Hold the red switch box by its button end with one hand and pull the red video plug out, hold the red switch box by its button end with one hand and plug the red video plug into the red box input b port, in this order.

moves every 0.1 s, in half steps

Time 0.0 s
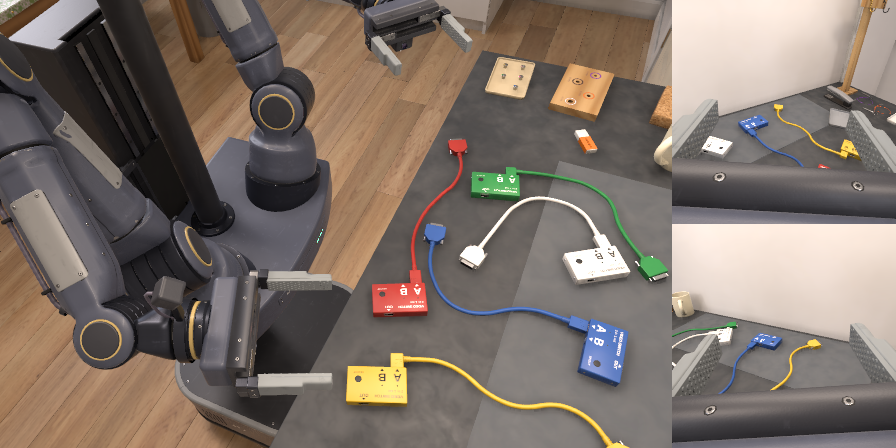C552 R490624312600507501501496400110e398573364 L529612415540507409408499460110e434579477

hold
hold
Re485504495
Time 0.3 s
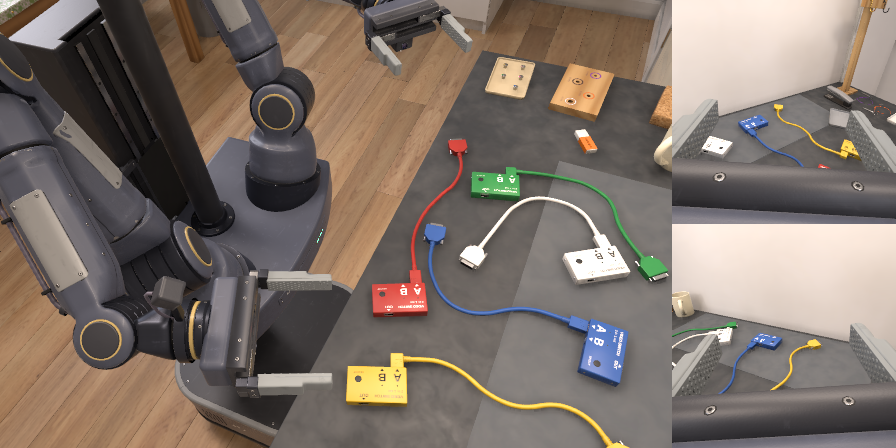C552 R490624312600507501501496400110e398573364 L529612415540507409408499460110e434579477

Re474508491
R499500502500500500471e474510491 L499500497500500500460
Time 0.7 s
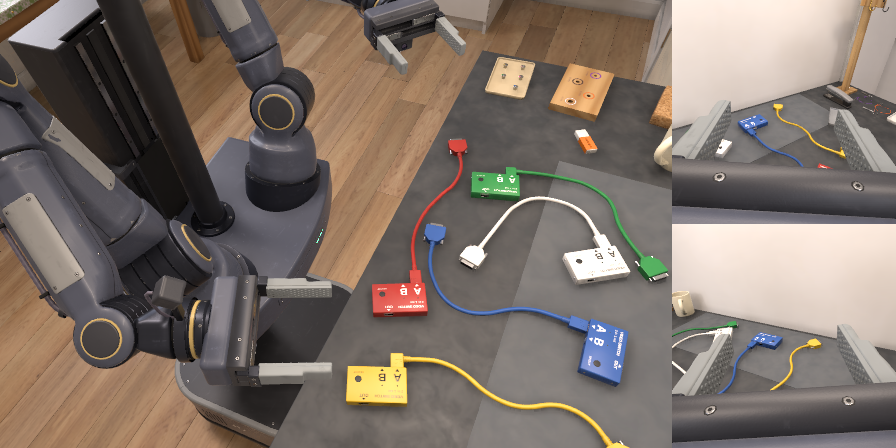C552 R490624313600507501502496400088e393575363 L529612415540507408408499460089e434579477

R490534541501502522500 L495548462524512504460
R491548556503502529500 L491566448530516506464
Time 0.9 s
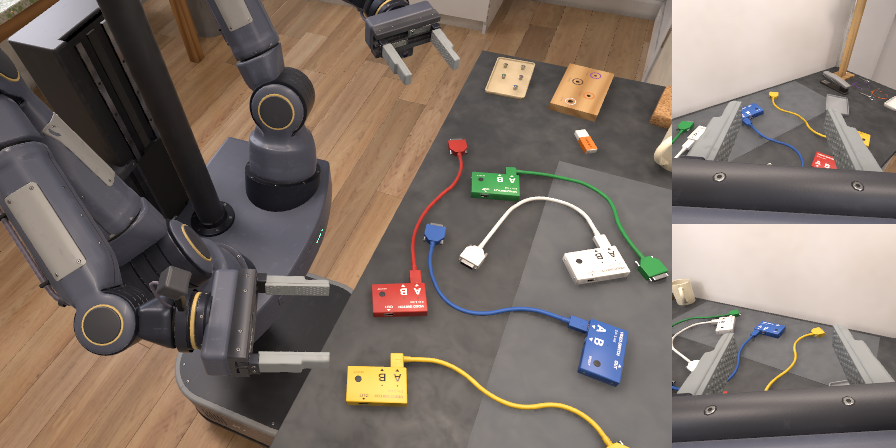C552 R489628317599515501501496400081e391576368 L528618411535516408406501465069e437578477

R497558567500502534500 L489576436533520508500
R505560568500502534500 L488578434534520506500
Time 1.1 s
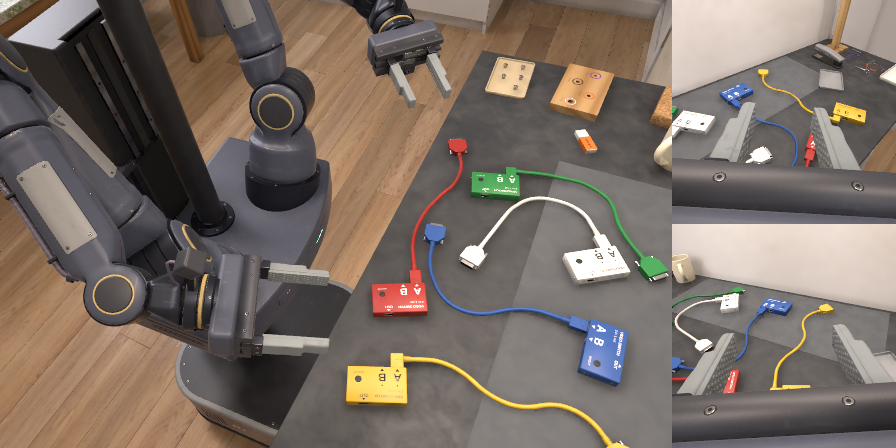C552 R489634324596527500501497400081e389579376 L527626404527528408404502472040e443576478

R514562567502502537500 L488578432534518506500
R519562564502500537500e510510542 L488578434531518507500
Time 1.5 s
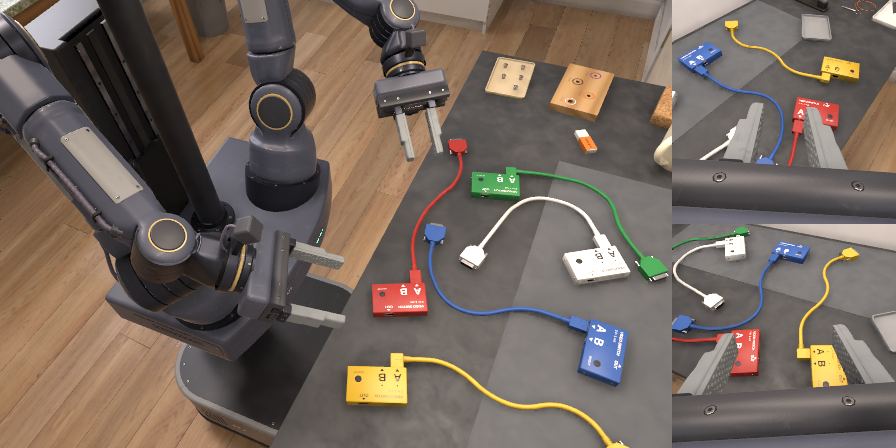C552 R492646336588548499501497400081e391581385 L525640392515547413401503484034e460574477

R535562557502502537500e549480505 L489578435524514504500
R534564553502500537500e567476503 L491578437524512504500
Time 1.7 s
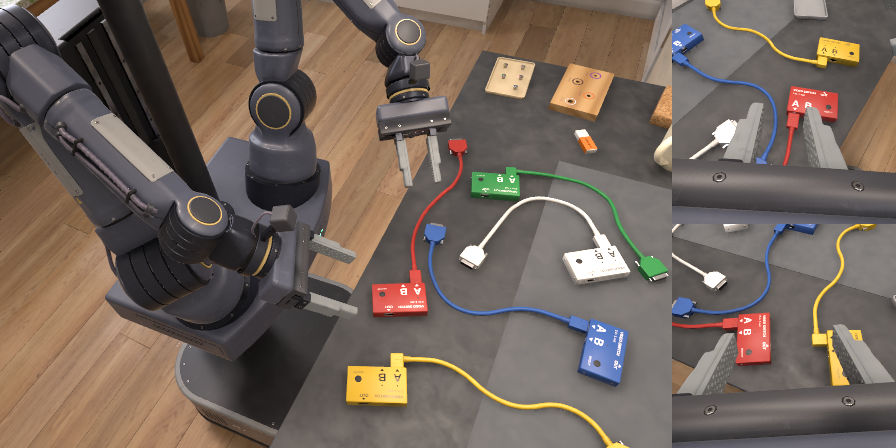C552 R496654344578563498500498400081e396580386 L524651383509557418400503491034e472573475

R536568549504500536500e585476505 L489580441520510503500
R533570544502500535500e598482512 L490580445518510504500
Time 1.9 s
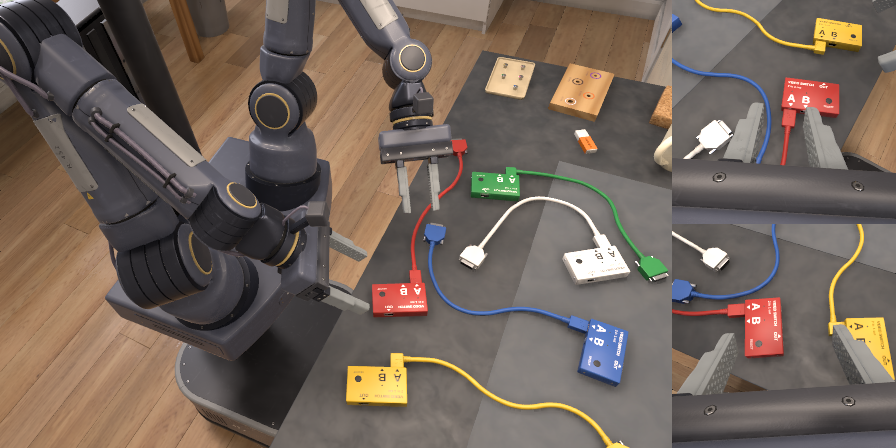C552 R500661349569572499499498400081e405577387 L523659377505564423400502495034e483574471

R528566535503500533500e593484501 L493576455514508503500
R520556526503500527500e578484485 L495566466510506501500
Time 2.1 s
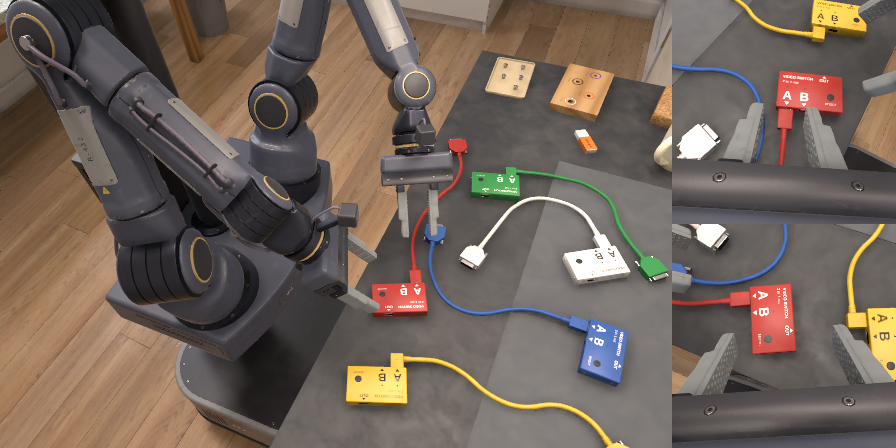C552 R503669353559580498499499400081e415576388 L522668371501568426400500499034e494576466

R511544517503500520500e560488481 L493552478508504501500
R505530510502500513500e541492487 L494534487
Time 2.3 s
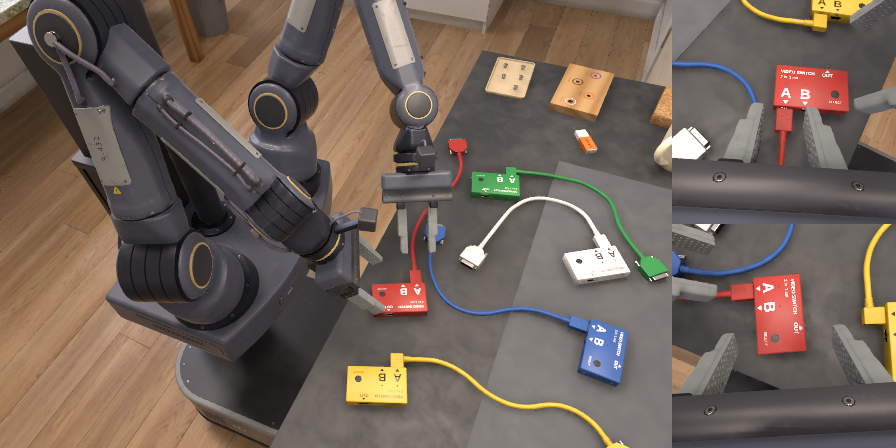C552 R505674355553585499499500400081e421574386 L522674369499570428400500501034e500578463

R502516507 L496516494502500501500
R499506504501500503500 L498506499
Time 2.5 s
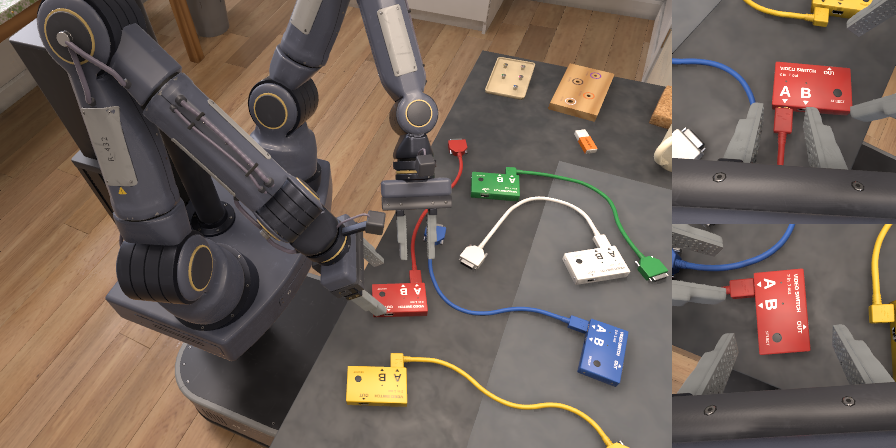C552 R505676356550586499499500400081e424574385 L521676368499570429400500501034e503579462

hold
hold
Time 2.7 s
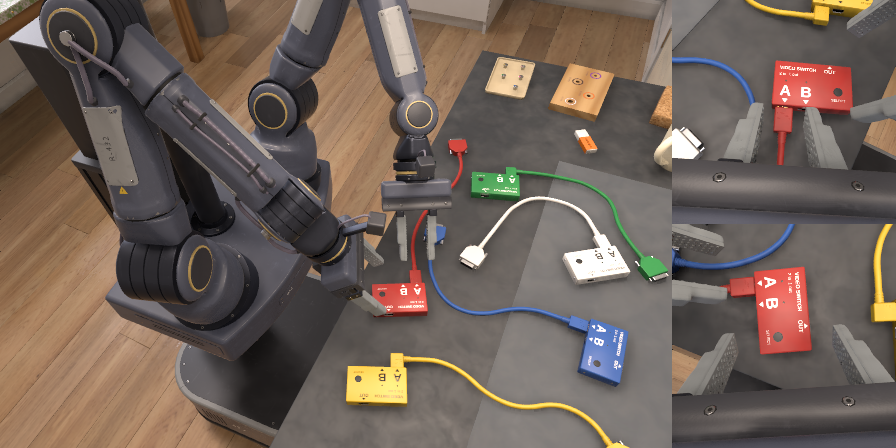C552 R505676356550587499499500400081e425574386 L521676368499570429400500501034e503579461

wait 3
R498498499
L496496499
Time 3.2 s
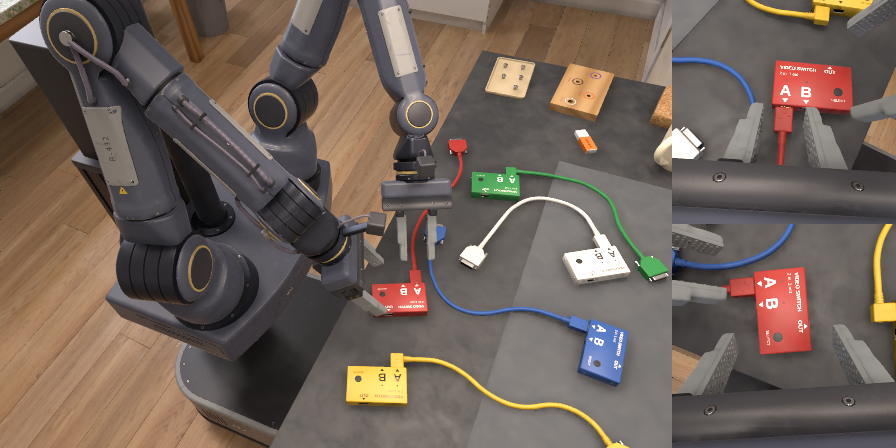C552 R505676356550587500499500400081e425574385 L521676368499570429400500501034e503579462

R497498501
L497498501
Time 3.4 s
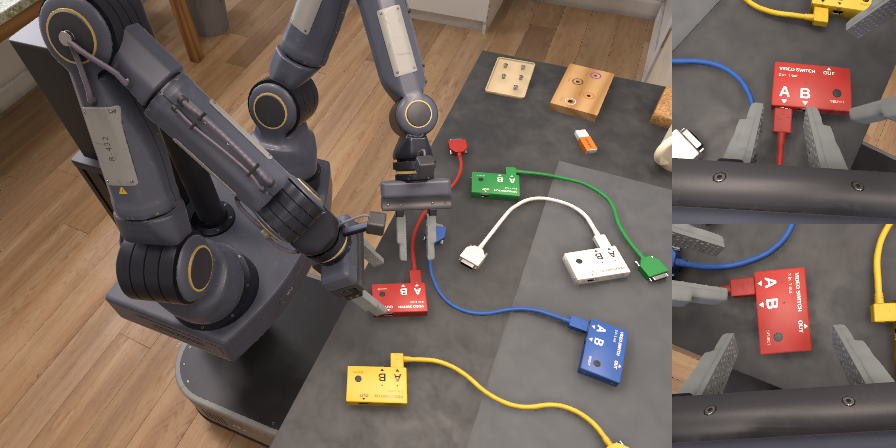C552 R505676356550587500499500400081e425574386 L521676368499570429400500501034e503579461

hold
L498500499500500500493
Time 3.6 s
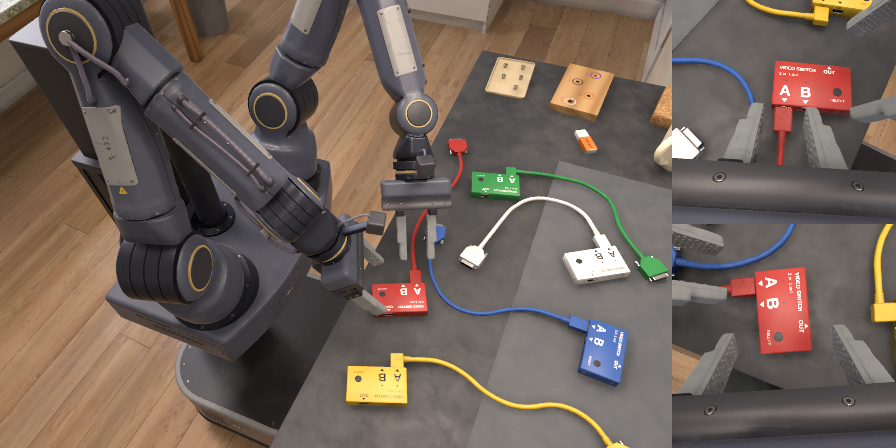C552 R505676356550587500499500400081e424574386 L521676368499570429400500501034e503579462

R498510499 L497510497
R498522499500500500495 L497522497
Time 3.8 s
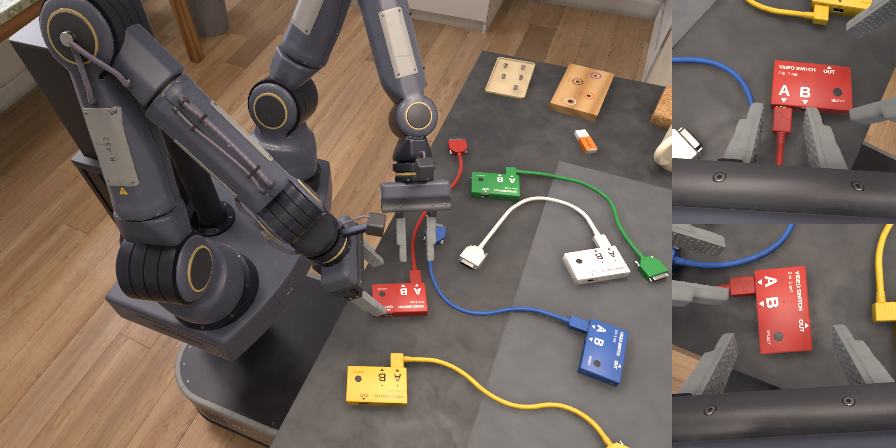C552 R505678356550587500499500400081e425574385 L521678368499570429400500501033e504580461

R502534501 L498534495501500498500
R504540501498498499490 L497540490
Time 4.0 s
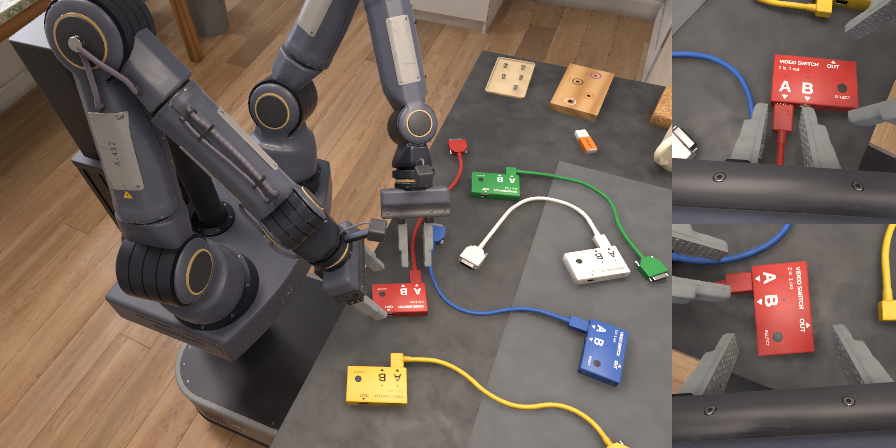C552 R506682356550587499499500400072e429573381 L521682367500571429400500501027e508582461

R504538499 L497538490
R503530499500500500495e539490438 L499530491
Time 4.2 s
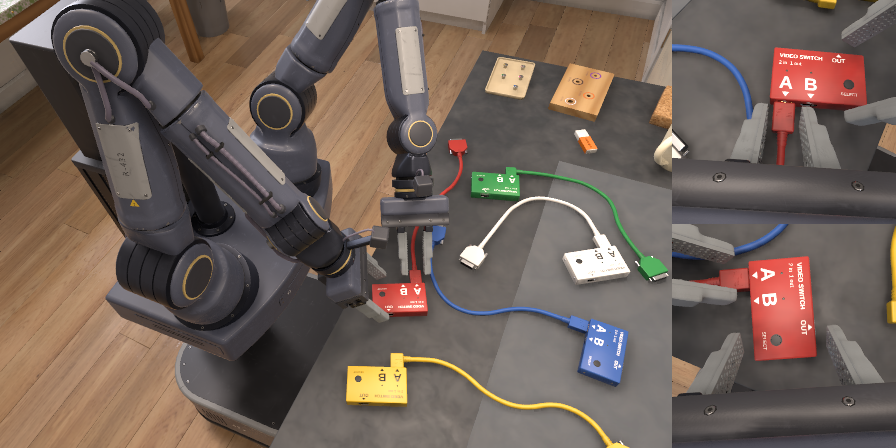C552 R506686356550587499499499400066e434571374 L521686366500571429400500501027e514587461

R500522500e530496464 L498520495
R498514499e520502490 L497512497
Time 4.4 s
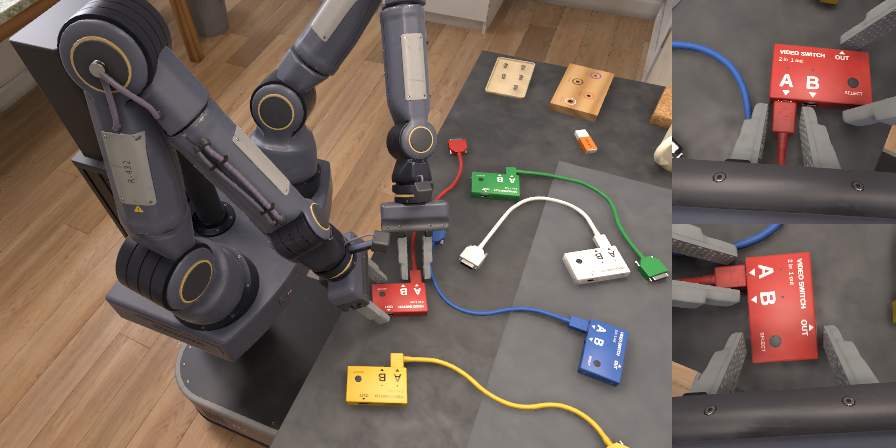C552 R507688356550587499499500400066e437571369 L521688366500571429400500501027e518590462

Re513502500 L498506499
hold
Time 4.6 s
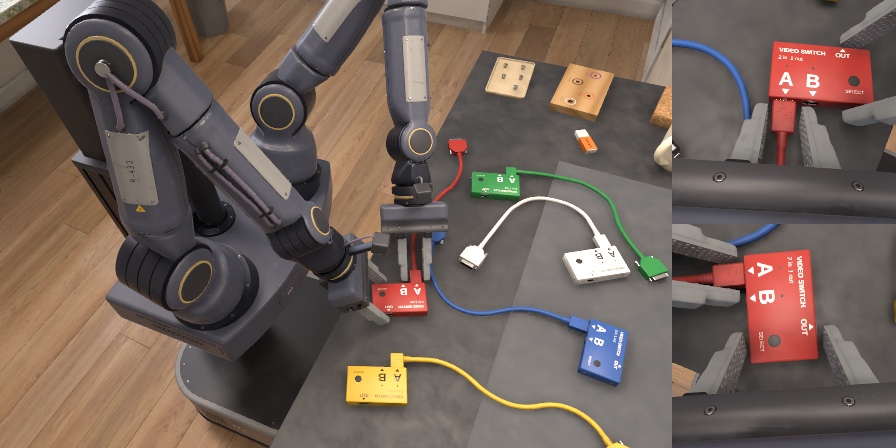C552 R506688356550587499499500400066e438571370 L521688365500571429400500501027e519591462

R498500499
R498500499500500500460
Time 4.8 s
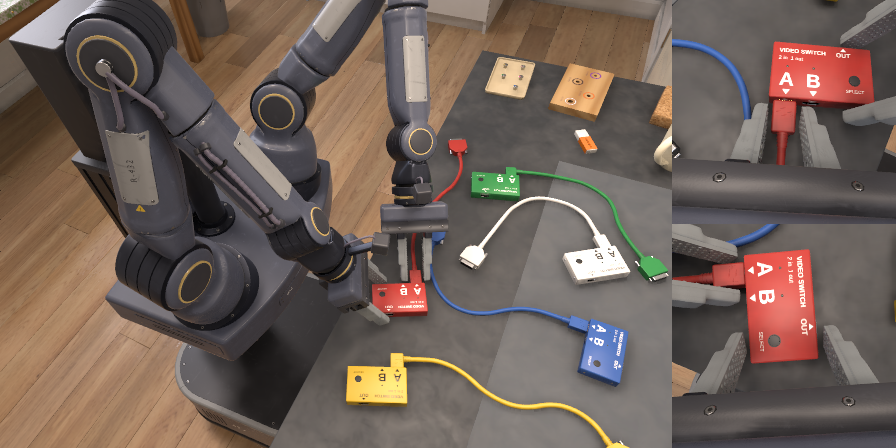C552 R506688356550587499499500400066e438571370 L521688365500571429400500501027e519591462

R498500499500500500460
R497498501500500500460
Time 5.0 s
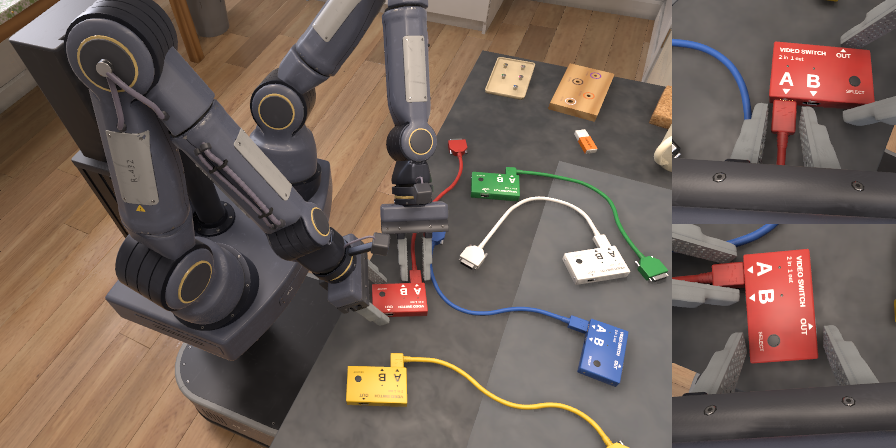C552 R506688356550587499499500400066e439571370 L521688365500571429400500501027e519591462

hold
R498498499500500500460
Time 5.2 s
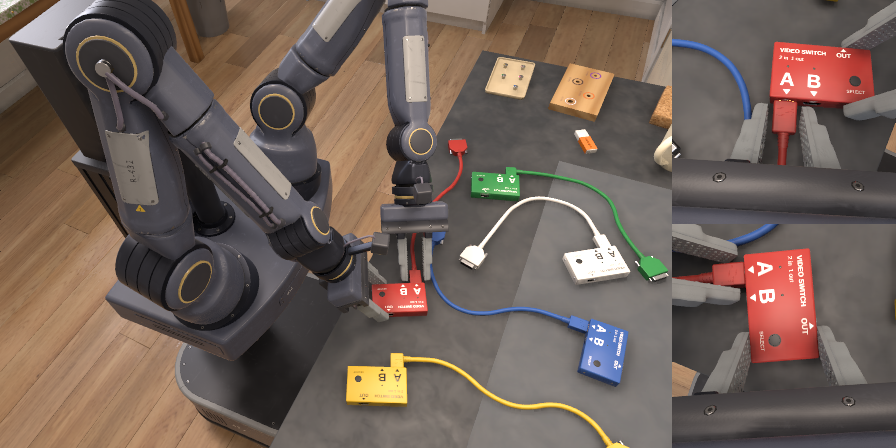C552 R506688356550587499499500400054e438571370 L521688365500571429400500501027e519591462

R500500500500500500490
R500500500501500498490
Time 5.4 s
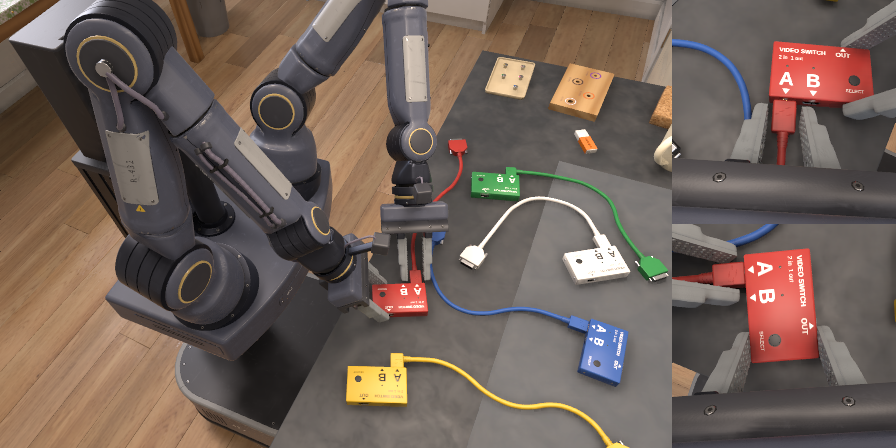C552 R506688356550587499499500400054e438571370 L521688365500571429400500501027e519591462

R498500499500500500490
R498500499500500500500
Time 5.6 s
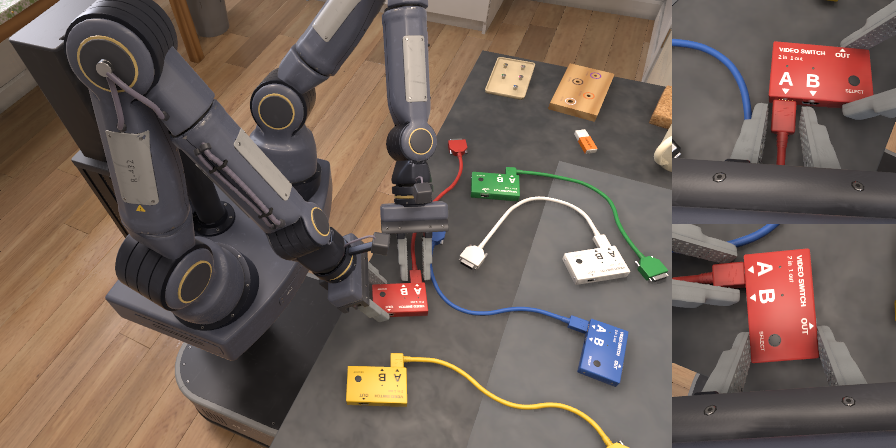C552 R507688356550587499499500400054e439571369 L521688365500571429400500501027e519591462

hold
hold
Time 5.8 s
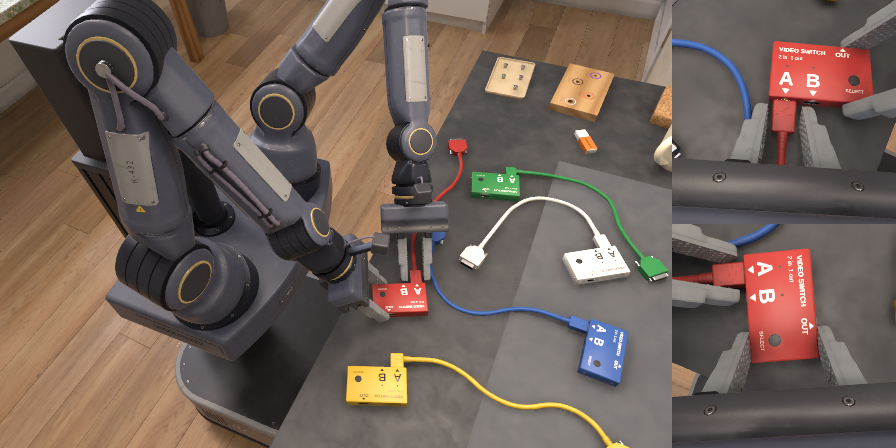C552 R507688356550587499499500400054e439571369 L521688365500571429400500501027e519591462

hold
hold
L498498499500500500473
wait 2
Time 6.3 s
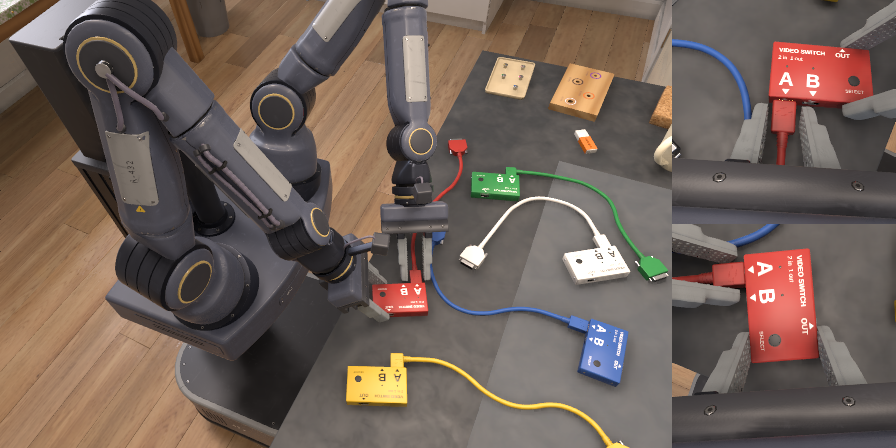C552 R507688356550587499499500400054e439571369 L521688365500571429400500501027e519591462

L498500499
hold
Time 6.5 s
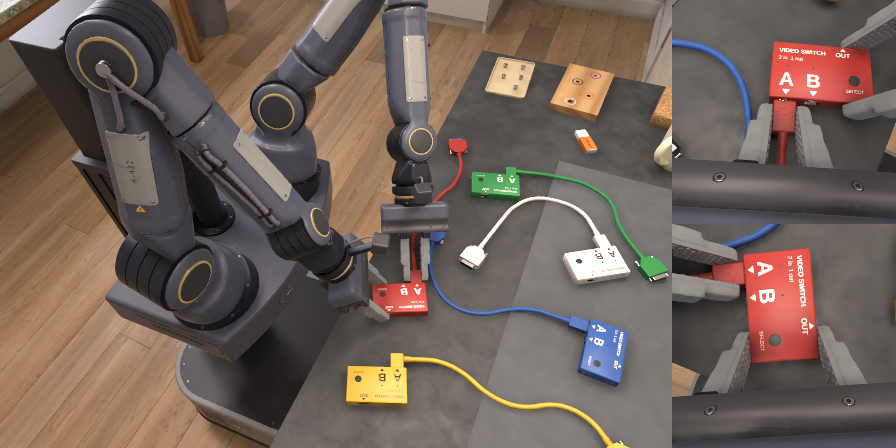C552 R507688356550587499499500400054e439571369 L521688365500571429400500501019e519591462

hold
hold
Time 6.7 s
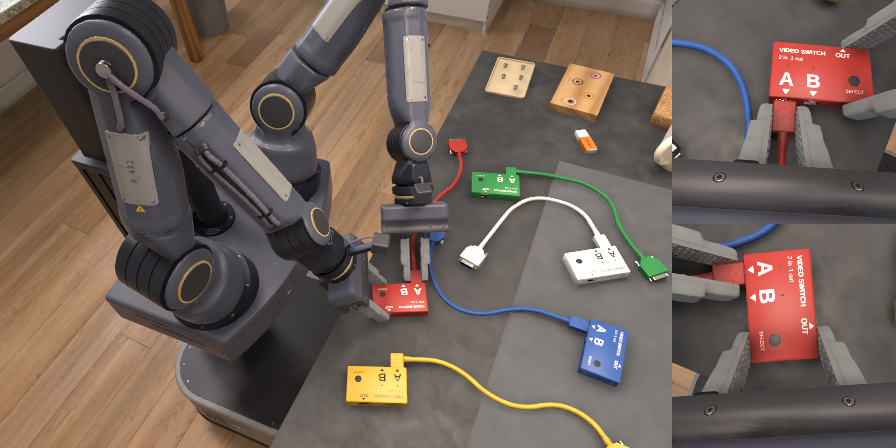C552 R507688356550587499499500400054e439571369 L521688365500571429400500501019e519591462

R498500499500502500500e498504516 L497500501
Re499506525 L499500504
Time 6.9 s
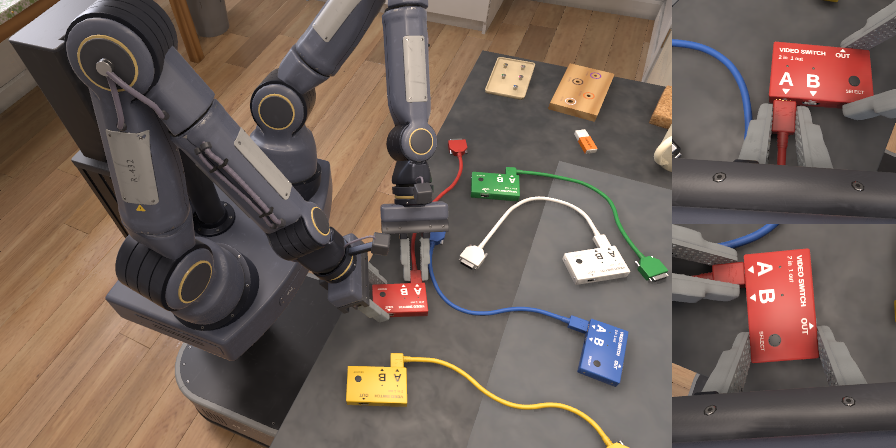C552 R507688356550587499499500400054e438571370 L521688365500570429400500501019e519591462

R499500497500504500500e501506526 L497500508502500501500
R499500496500506500500e503504522 L497500509
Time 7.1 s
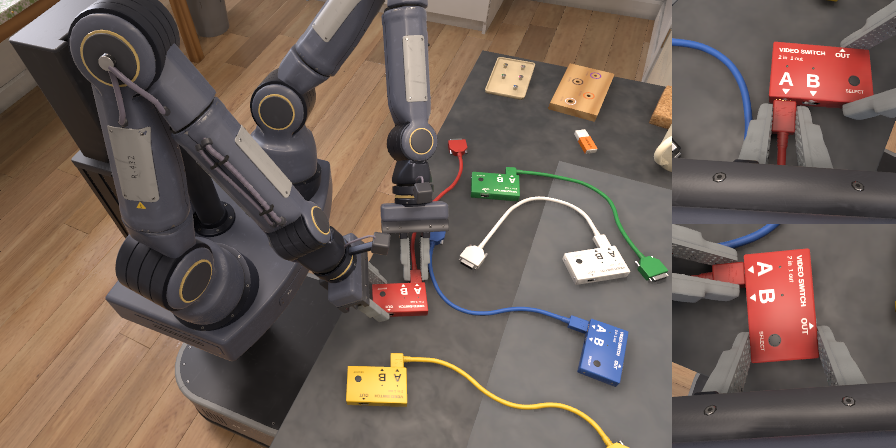C552 R506688356550587500499500400054e438571372 L521688366499571429400500501019e519591462

R498498493501508498500 L499500510503500499500
R499500491498510499500 L498502512
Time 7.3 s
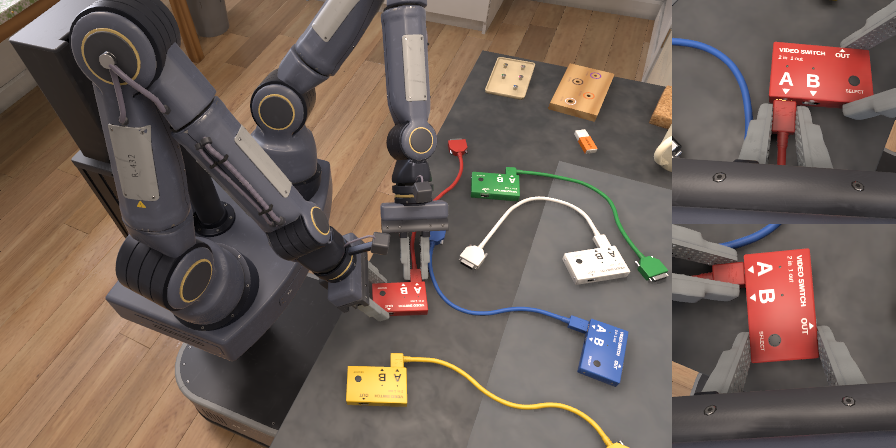C552 R506688356550587500499501400054e438572373 L521688366499571429400501501019e519591462

R498500489498512499500 L497502514
L497502514504500501500
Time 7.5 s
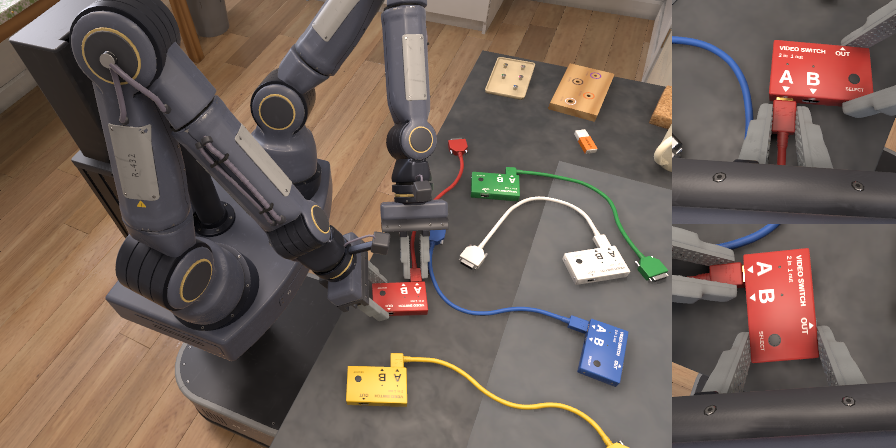C552 R506688356550587499498500400054e438572373 L521688367500570429400500501019e519591463

R498498487498512499500 L498502512
R498500487498512499500 L498502512
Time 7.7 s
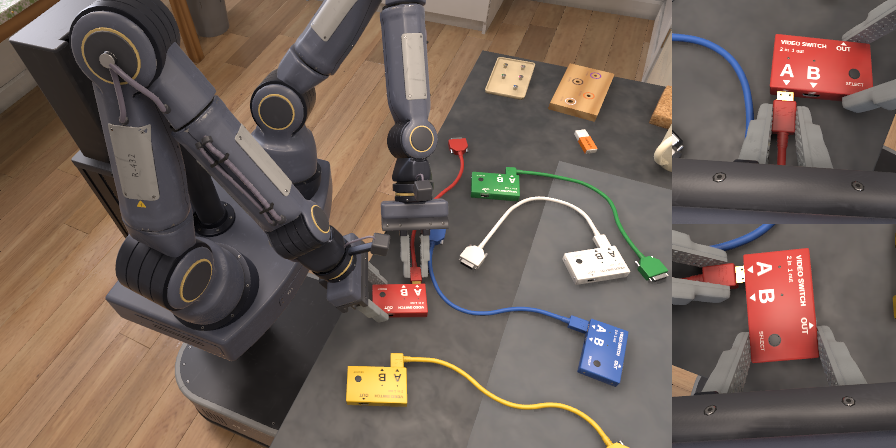C552 R506688356550587498496500400054e438572373 L521688367499571429400500501019e518590462

hold
hold
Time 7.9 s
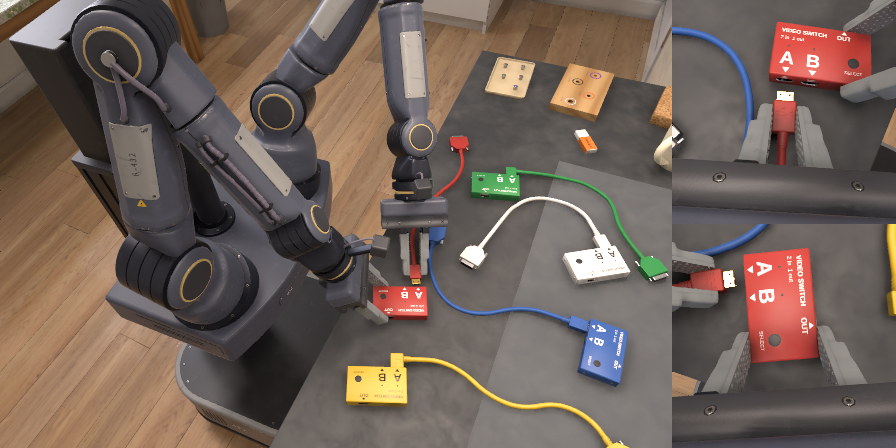C552 R506688355550587496493500400054e438572374 L521688368499572430400500501019e517589462

hold
hold
hold
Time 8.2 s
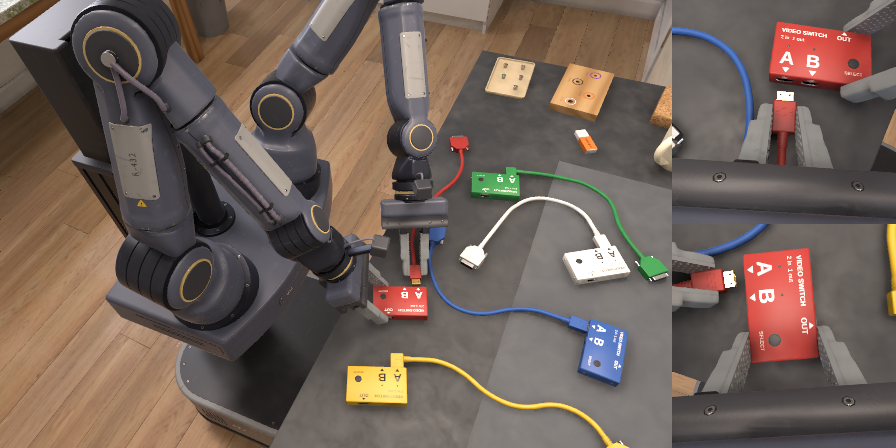C552 R506688355550587496493500400054e438572374 L521688368499572430400500501019e517589462

L494498500
R497498501500496500500 L489498500
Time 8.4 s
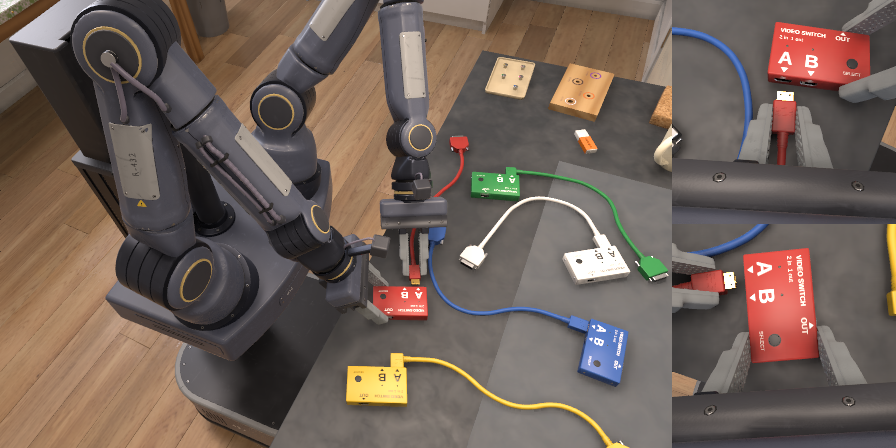C552 R506688355550587496493500400054e438572374 L521688368499572430400500501019e517589462

R499498504500494500500 L482498502
R499498504500492500500 L476496502500498500500
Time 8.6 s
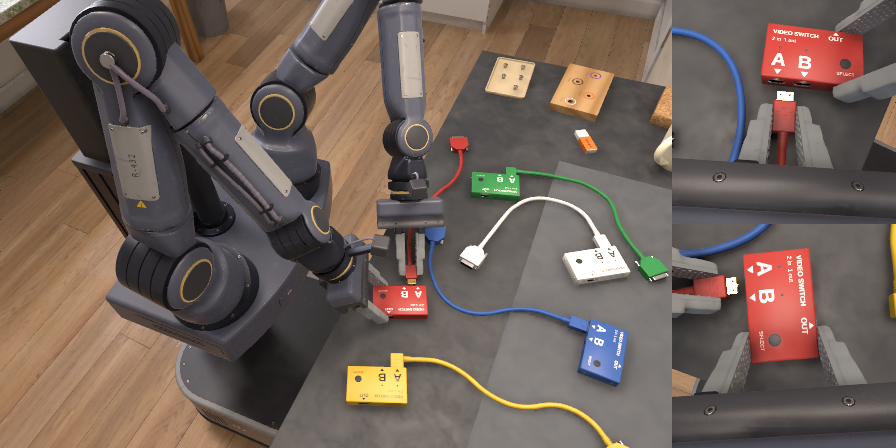C552 R506688355550587498495500400054e438572373 L519688368499572430400500501019e517589463

R499498504 L478496501
R499498504500496500500 L481498500500498500500
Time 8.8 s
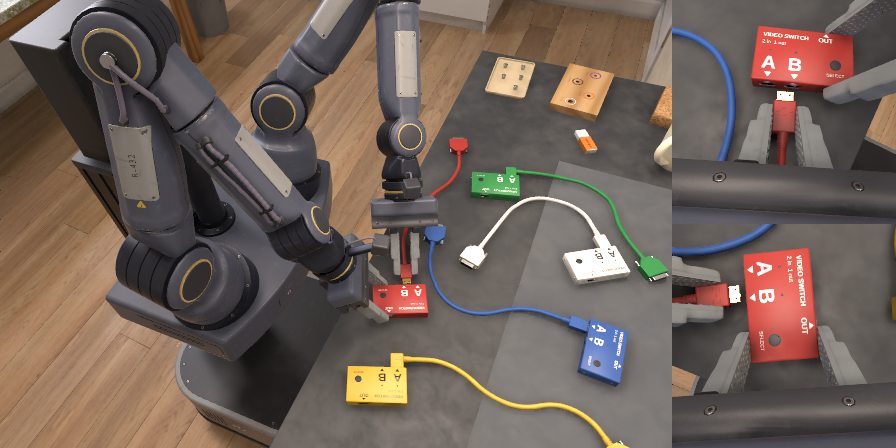C552 R506688355550587498497500400054e438572373 L517688368500572430400500500019e517590464

R499498504500496500500 L487500500
L492498499
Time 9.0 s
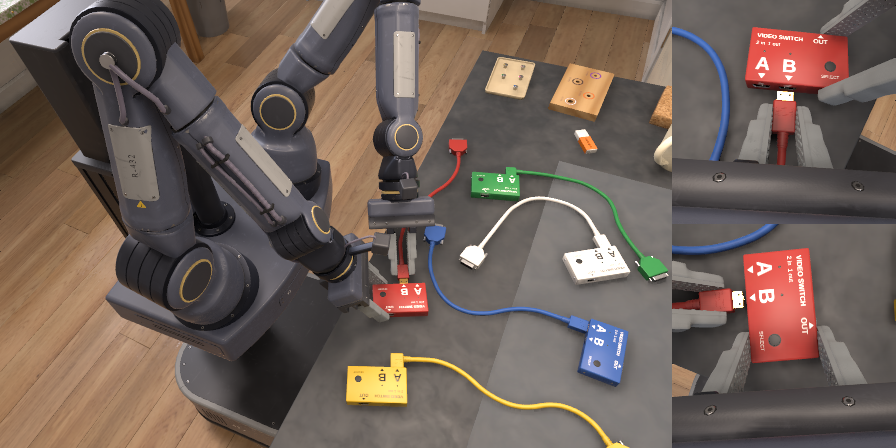C552 R507688356549587499499500400054e438572373 L516688369500572430400500500019e518590464

R497500501501498498500
Re502502507 L496498501
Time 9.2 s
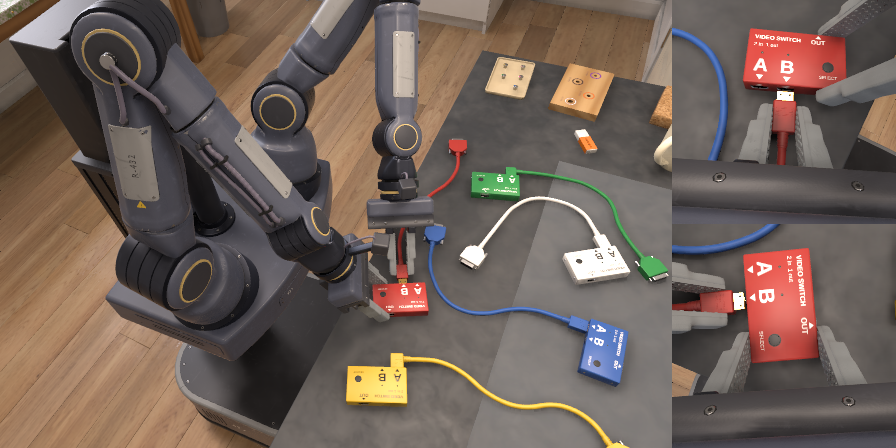C552 R507688356550587499499500400054e439571373 L515688368500572430400500500019e518590464

hold
hold
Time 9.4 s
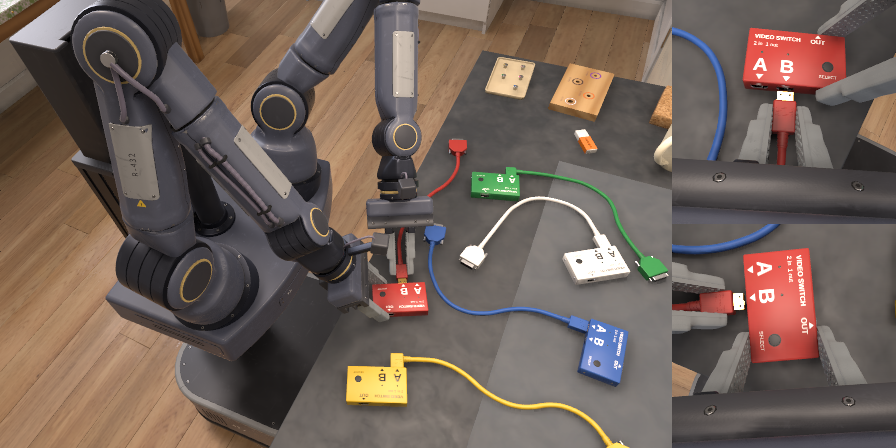C552 R506688356550586500499500400054e438572374 L515688369500572430400500500019e518590465

hold
L499500497
L499500496
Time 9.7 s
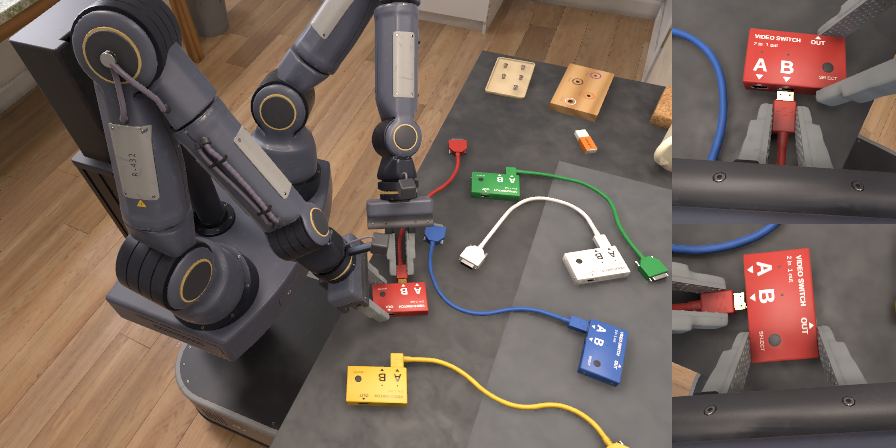C552 R506688356550586500499500400054e438572374 L515688368500572430400500500019e518591464

L499500496
L498498495
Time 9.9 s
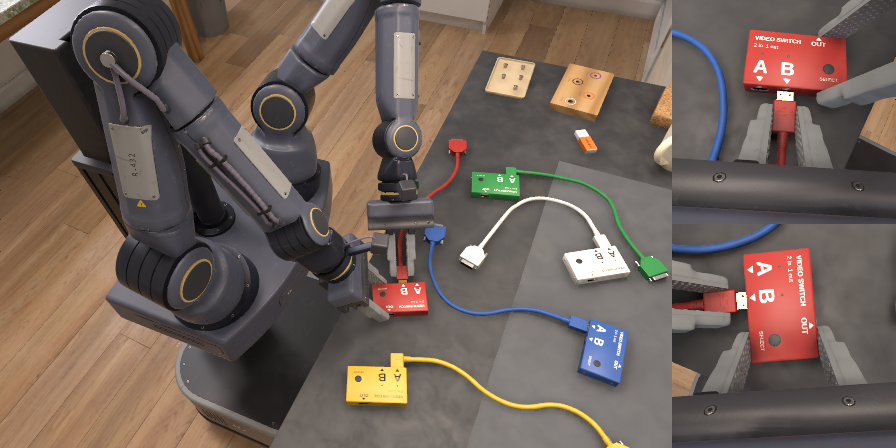C552 R506688356550587500499500400054e438572374 L515688368500572430400500500019e518591464

L498498495
R499498502500498500500 L498498493
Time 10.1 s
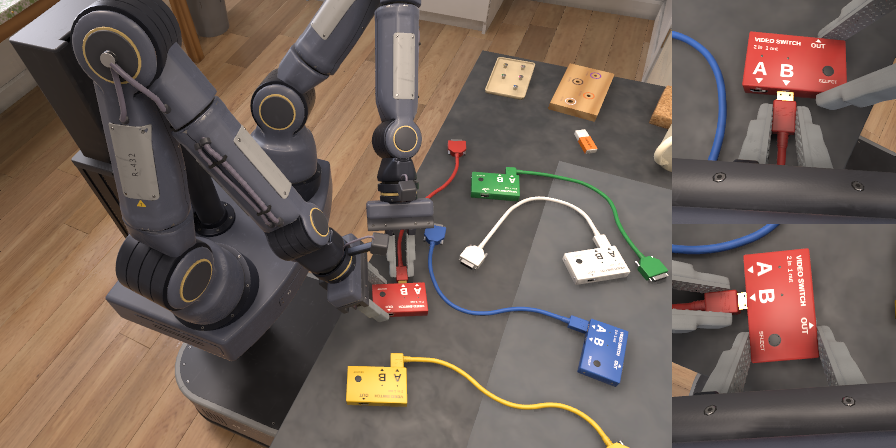C552 R506688356550586499499500400054e438572374 L515688367500572430400500500019e518591464

L499498491
R499500504500496500500 L498498487
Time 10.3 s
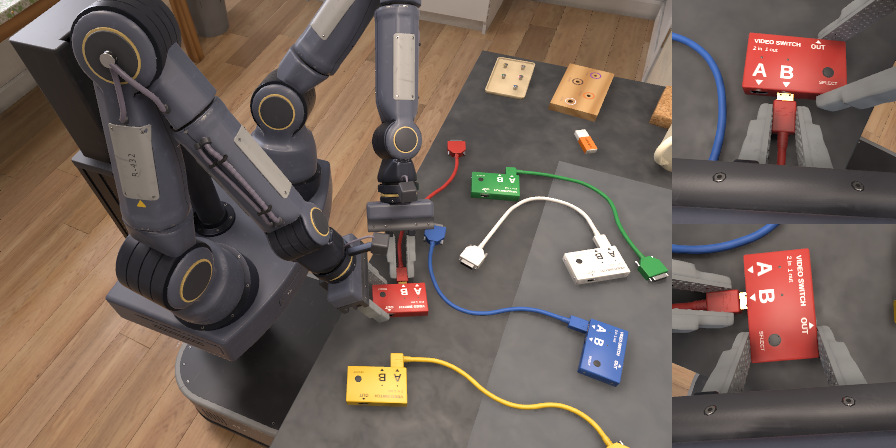C552 R506688356550587499500499400054e438572374 L515688367500572431400500500019e518590463

R498500506 L499498485498500499500
R499500510502494501500 L499498485
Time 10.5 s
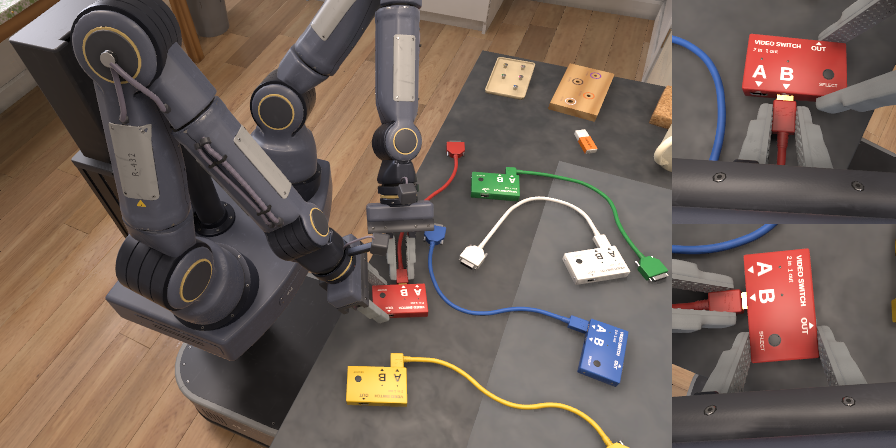C552 R506688355550586499499499400054e438572374 L515688366500572431400500500019e518590462

R500500513502492501500 L500498483
R500500513502490501500 L499498480
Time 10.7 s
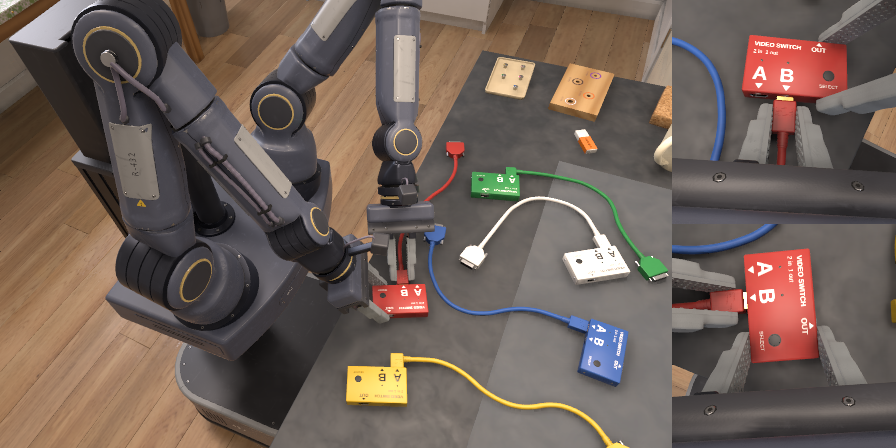C552 R507688355550587498499498400054e438572374 L515688365500572431400500500019e519590461

R499500515 L499498478496500499500
L499498480
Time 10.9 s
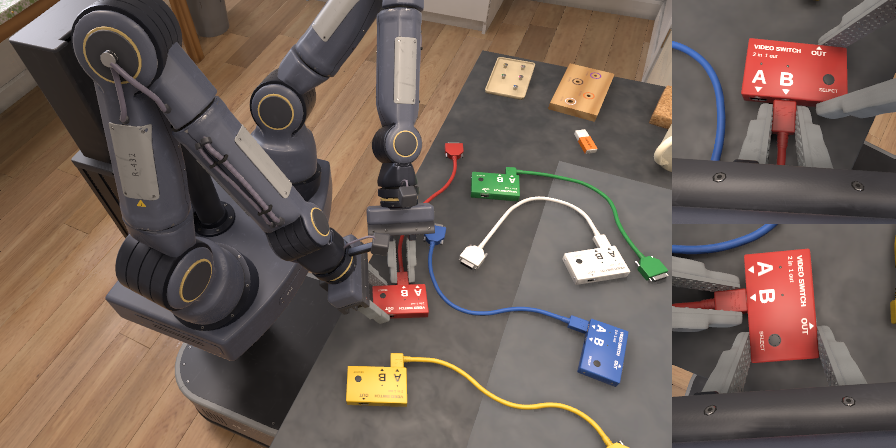C552 R507688355550587498500498400054e439572374 L515688365501572430400500499019e519591461

R498500516502490501500 L498498482
L499498480
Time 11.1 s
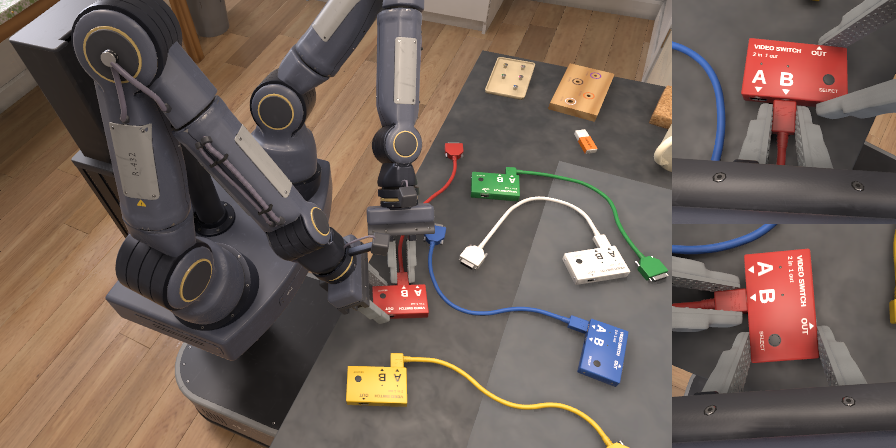C552 R507688355550587498500498400054e439572374 L515688364501572430400500499019e520591461

R498500518504488499500
hold
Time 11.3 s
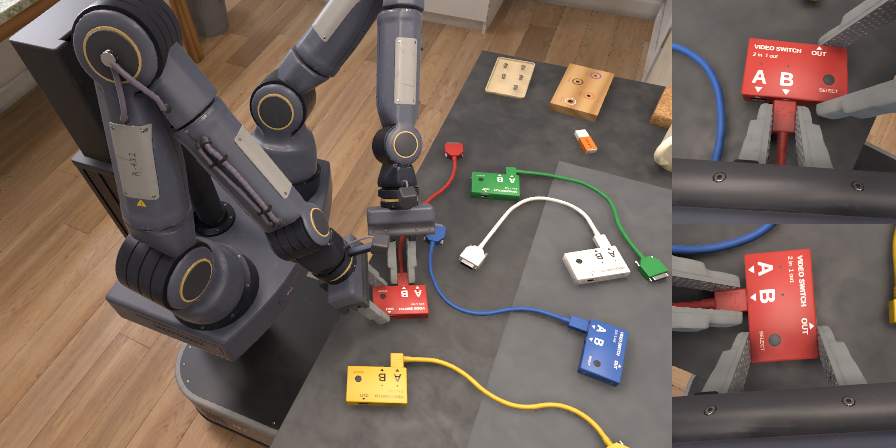C552 R507688355550586498500498400054e439572374 L515688364501572430400500500019e520591461

hold
hold
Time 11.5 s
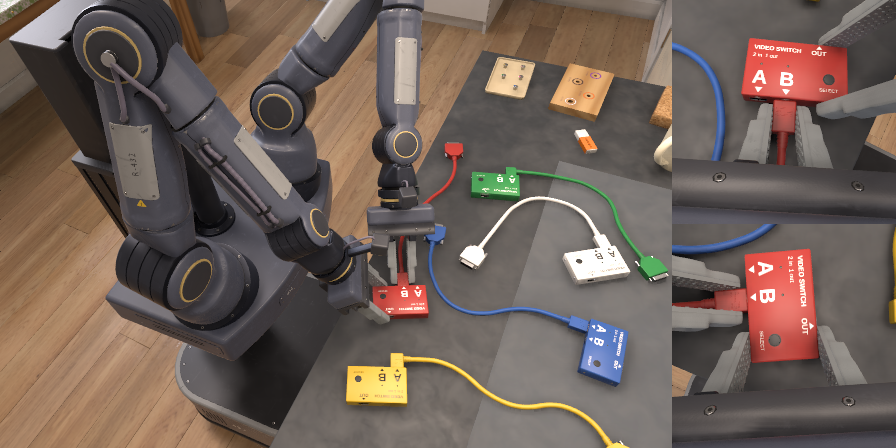C552 R507688355550586498500498400054e439572374 L515688364501572430400500500019e520591461

R498500518504490501500 L498498487
R498500516504492501500 L498498489
